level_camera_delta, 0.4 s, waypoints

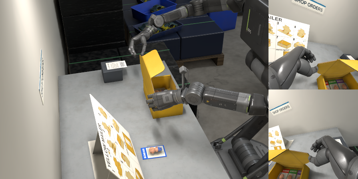R -18 890 1590, 1 59 -81, -100 0 -1, 21, tips 15 29 124, 21 65 125, 4 65 125, -12 65 122, -28 67 109. L 51 890 1194, -26 59 76, 95 1 32, 21, tips 15 -29 125, 21 -65 125, 4 -65 125, -13 -66 121, -27 -68 109. Base. Camera 1085, -3 58 82, 100 5 0

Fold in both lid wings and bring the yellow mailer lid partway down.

R505500472500500500491t501509499i500495499m500497500r500496500l500496500 L495500528500500500491t500493498i500502500m500502500r500504500l500504500 B500500500
